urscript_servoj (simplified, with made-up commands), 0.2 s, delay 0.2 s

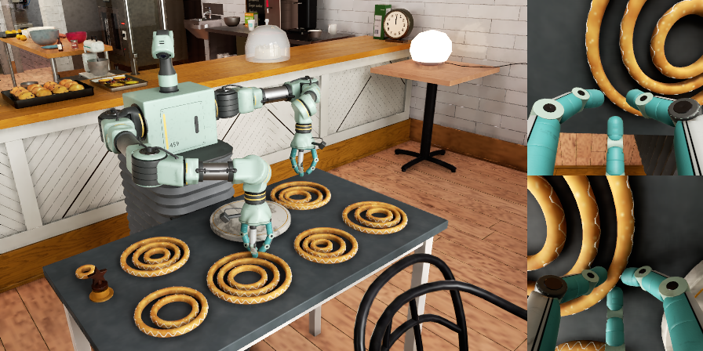R joints 88 14 -95 75 -129 104 76, 582 -62 17, 7 -8 -99, -67 73 -11, 16, tips 0 -18 147, 13 8 147, -13 7 147. L joints 93 85 -93 136 -121 102 -33, 317 362 59, 6 -8 -100, 60 -80 10, 27, tips 0 22 147, 19 -11 146, -19 -11 146. Torso joints 269. Base. Camera 1534 -763 759, -73 56 -40, 62 78 -3
right: servoj([1.5387, 0.2385, -1.6523, 1.3051, -2.2527, 1.8235, 1.3326])
right: rq_move(226)
right: set_thumb([0.000, -0.018, 0.147])
right: set_index([0.013, 0.008, 0.147])
right: set_middle([-0.013, 0.007, 0.147])
left: servoj([1.6256, 1.4771, -1.6190, 2.3779, -2.1150, 1.7794, -0.5799])
left: rq_move(206)
left: set_thumb([0.000, 0.022, 0.147])
left: set_index([0.019, -0.011, 0.146])
left: set_middle([-0.019, -0.011, 0.146])
set_torso([0.269])
set_base([0.000, 0.000, 0.0000])

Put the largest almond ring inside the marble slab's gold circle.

right: servoj([1.5446, 0.2405, -1.6525, 1.3069, -2.2487, 1.8293, 1.3292])
right: rq_move(255)
right: set_thumb([0.000, 0.004, 0.136])
right: set_index([-0.008, -0.006, 0.132])
right: set_middle([0.008, -0.006, 0.133])
left: servoj([1.6162, 1.4899, -1.6229, 2.3810, -2.1205, 1.7684, -0.5584])
left: rq_move(205)
left: set_index([0.019, -0.011, 0.147])
left: set_middle([-0.019, -0.011, 0.147])
